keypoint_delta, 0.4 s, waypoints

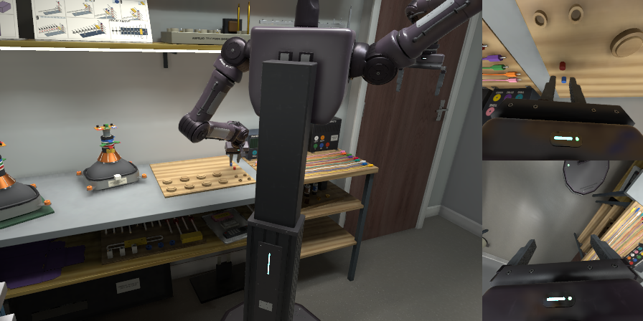R 618 155 1145, 0 100 0, -84 0 55, 110. L -15 598 1563, -11 87 48, -98 -1 -21, 27. Base. Camera 661, 1 36 93, 100 -3 0

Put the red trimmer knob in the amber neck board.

R500500500499500499499500499 L500538498502500502502499502 B500500500
